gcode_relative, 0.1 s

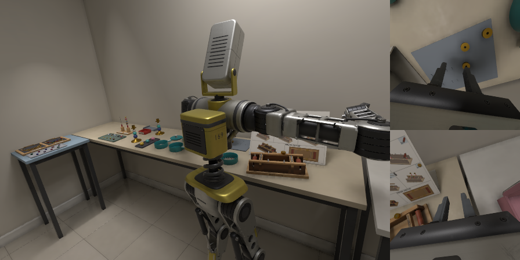R 439 -396 219, 70 12 -70, 18 -98 0, 29. L 478 309 86, 0 0 -100, 35 94 0, 41. Base. Camera -583 -589 592, 60 74 -31, 75 -65 -11

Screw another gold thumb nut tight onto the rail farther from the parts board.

T2 G91 G1 X8.0 Y9.7 Z-2.9 A0.2 B0.0 C3.9 S40.8
